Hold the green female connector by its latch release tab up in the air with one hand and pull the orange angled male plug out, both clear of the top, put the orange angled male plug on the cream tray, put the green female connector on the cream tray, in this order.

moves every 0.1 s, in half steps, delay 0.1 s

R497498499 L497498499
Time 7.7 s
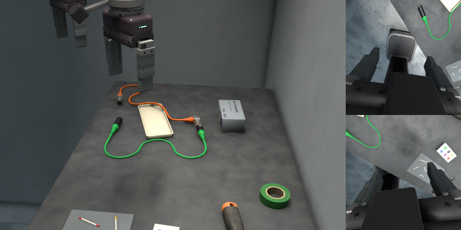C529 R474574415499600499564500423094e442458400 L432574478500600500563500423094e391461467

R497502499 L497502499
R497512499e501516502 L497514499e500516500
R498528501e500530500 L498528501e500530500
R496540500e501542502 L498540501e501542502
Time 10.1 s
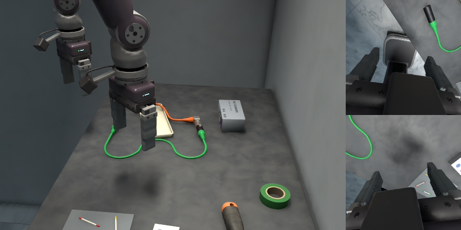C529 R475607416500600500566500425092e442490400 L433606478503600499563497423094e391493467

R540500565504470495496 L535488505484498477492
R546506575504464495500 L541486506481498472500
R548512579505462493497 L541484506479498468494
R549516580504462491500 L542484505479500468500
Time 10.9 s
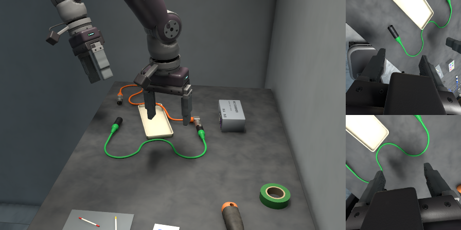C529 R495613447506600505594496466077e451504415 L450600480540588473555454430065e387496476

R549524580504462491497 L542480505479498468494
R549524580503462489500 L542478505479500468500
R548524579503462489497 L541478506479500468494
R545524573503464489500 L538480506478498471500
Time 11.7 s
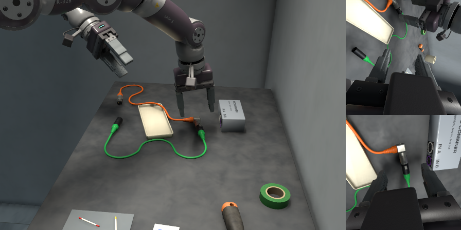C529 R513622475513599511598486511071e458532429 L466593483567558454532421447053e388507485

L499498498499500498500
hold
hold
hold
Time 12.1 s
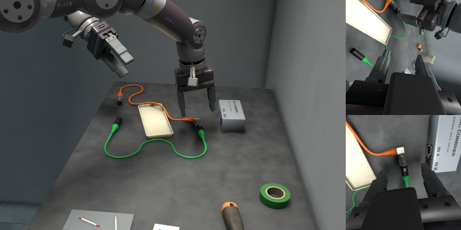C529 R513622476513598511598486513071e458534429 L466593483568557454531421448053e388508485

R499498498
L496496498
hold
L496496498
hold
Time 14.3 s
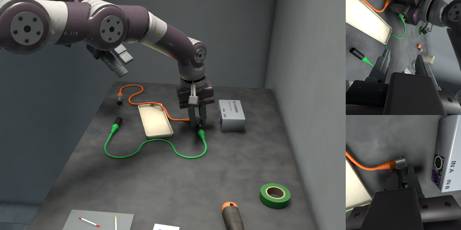C529 R514636479513598512598485512018e459550431 L466593482568557454531421448053e388508485

hold
hold
R497482499 L501500497
R496462498500502500500 L504502495
R494438497504506502500 L508504491501500502500
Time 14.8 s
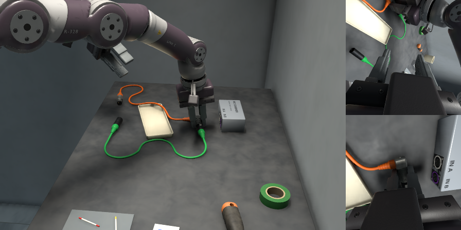C529 R515634479514598512598485511018e459549431 L466593482568557454531421448053e388508485

R487430494508510507500 L513504486
R481440490513518511500 L515506482503500501500
R475460489516524516500 L516508484503498501500
R471472489518526519500 L516510484
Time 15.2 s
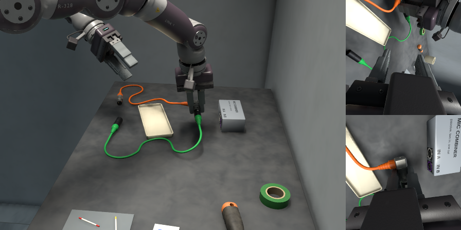C529 R512622478510598518599489500018e459534429 L469595479568558455532421447053e390509484

R472476491518526519500 L516508484501500502500
R471476489519528521500 L517508485502500503500
R471476489519528524500 L515508486
R471476489519526524500 L514508485503498501500
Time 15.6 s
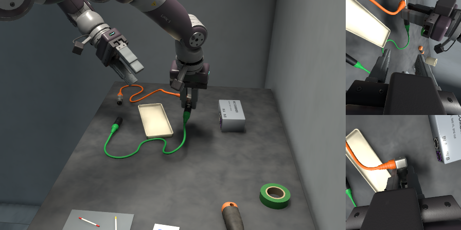C529 R506618476501595530598505480018e459525425 L473597476566560455534423446053e393511482

R471476489517526525500 L516508484
R469478490517526525500 L516508484
R471478489515526526500 L515508486501500502500
R472476491515524526500 L515508486
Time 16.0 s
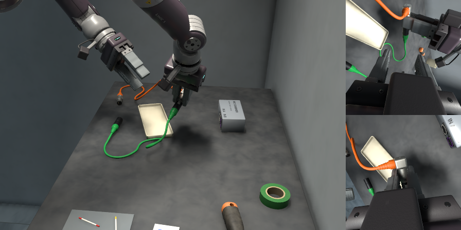C529 R500614474492591542590524463018e459520420 L477599473566561456535423446053e395513480

R471476489513524527500 L515508486503500501500
R472476491513522527500 L514506485503498501500
R474480492511518523500 L513506486
R483484494507512517500 L508504491501500502500
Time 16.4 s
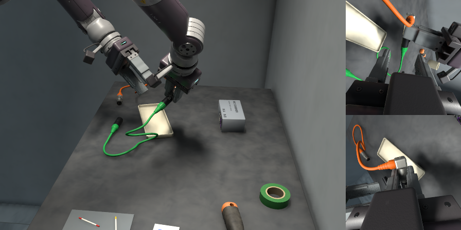C529 R495609472484584552576544452018e459516415 L481601470566562458536425445053e398515478

R491492496503506510500
R495496499 L499498498
R496498500501502502500
R497496499
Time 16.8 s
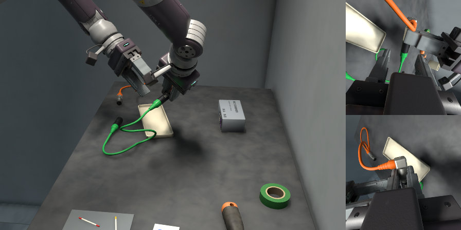C529 R493608472481582555571550450018e459515414 L482602469565563458536425445053e399515477

hold
hold
R497498499
R496498500
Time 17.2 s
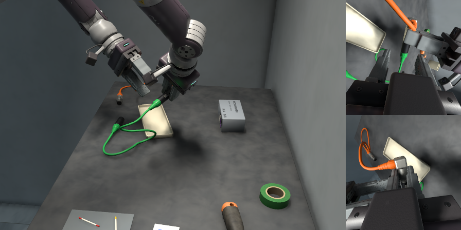C529 R493608472481581555571550450018e459515414 L482602469565563458536425445053e399515477

R495496499
hold
hold
hold
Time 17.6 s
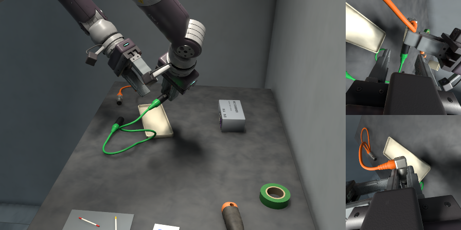C529 R493608472481582555571550450018e459514414 L482602469565563458536425445053e399515477

hold
hold
hold
hold
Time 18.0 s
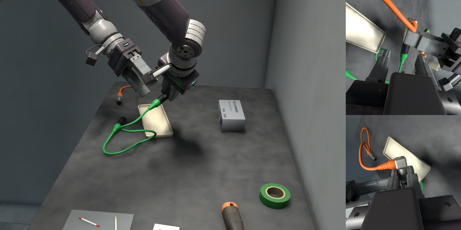C529 R493608472481582555571550450018e459514414 L482602469565563458536425445053e399515477

hold
hold
hold
hold
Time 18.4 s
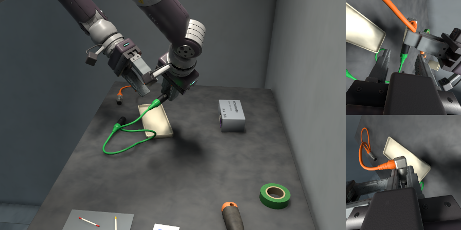C529 R493608472481582555571550450018e459514414 L482602469565563458536425445053e399515477

hold
L506504494500500496500
L514510487499500494500
L522516482497502495500
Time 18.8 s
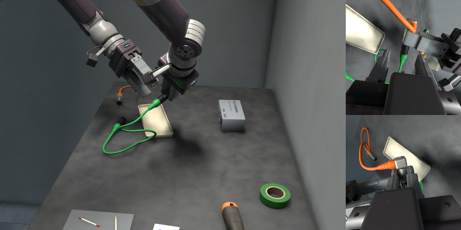C529 R493608472481582555571550450018e459514414 L483603468566562457535424445053e399516477

L527518482497502495500
L525520483
L519518484
L512510488
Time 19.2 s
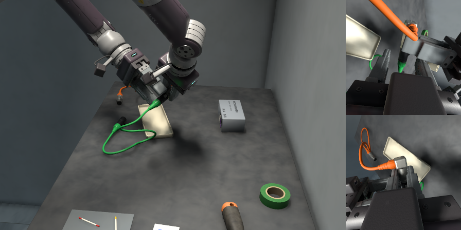C529 R493608472481582555571550450018e459514414 L489607465567560456533423446053e403523475

L504502495
hold
hold
L498498501499500498460
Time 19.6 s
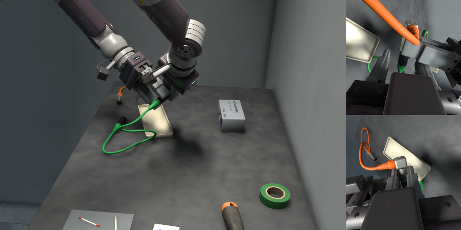C529 R493608472481581555571550450018e459514414 L490608464567559456533423446053e404525475

L497498499499500498460
L497498499500500500460
L497498499500500500480
hold
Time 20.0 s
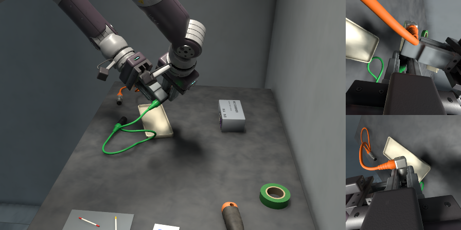C529 R493608472481582555571550450018e459515414 L490608463567559456532422446019e404525475

hold
hold
hold
hold
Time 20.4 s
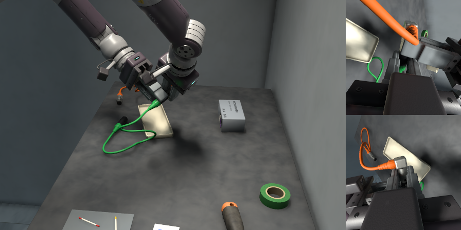C529 R493608472481582555571550450018e459515414 L490608463568559455532422446019e404525475

hold
R500496504
R505494509
R512492516
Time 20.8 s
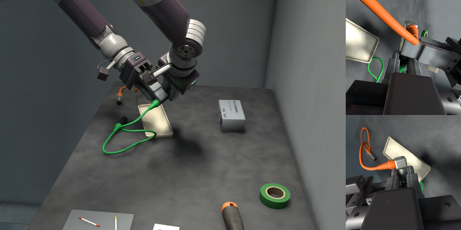C529 R493608472481582554570550450018e459515414 L490608464568559456532422446019e404525475

R518490522
R521490527
R521490527 L490500494
R509492520500502500500 L490498506499498503500
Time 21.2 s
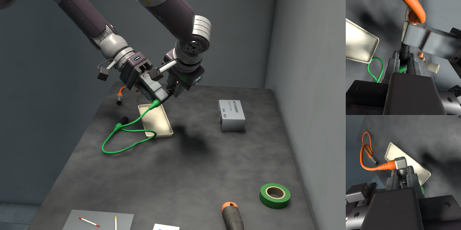C529 R497607476481582554570550450018e460517416 L490608464568559456532422446019e404525475

R500494516496504500500 L484498516499496505500
R488496516488512500500 L468498537495490512500
R475500517482520501500 L454500559492484518500
R465504520477524500500 L441500574491480524500
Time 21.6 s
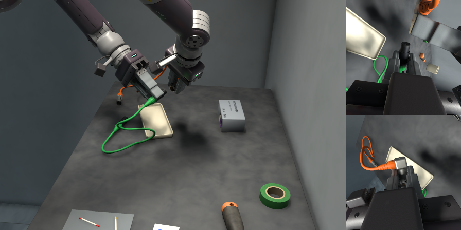C529 R497606480484585551567547443018e459518418 L486608469566562458540423450019e403523477

R462510522474526499500 L434502582490478527500
R462522522474528499500 L434502585491476528500
R462534522476530498500 L435502587491474528500
R462544522476532498500 L432502586491472528500
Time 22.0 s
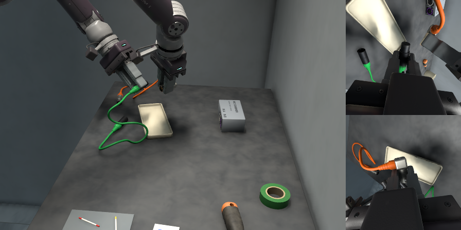C529 R489610484493593537554534423018e453514425 L473609487560571464561430464019e398517485

R464546521476532495500 L432502586493472527500
R463546519478530494500 L432502586493472525500
R463544519478530494500 L435502584493472525500
R468540516483526494500 L443500573494476522500
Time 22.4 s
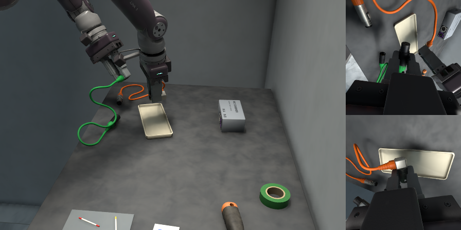C529 R482620489503598521536518408018e447518434 L459610505553579471578441482019e392513493

R477532511487520494500 L454500559497480518500
R487520505494512497500 L472500535500486512500
R494506501 L487500514
R498500497500502500500 L495498503501498502500
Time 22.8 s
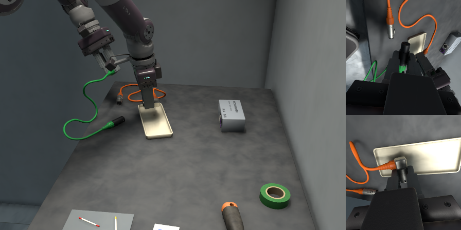C529 R478626492508599512524509403018e442524441 L451610516548584475586449494019e388511498

L497498499
hold
hold
R499498498
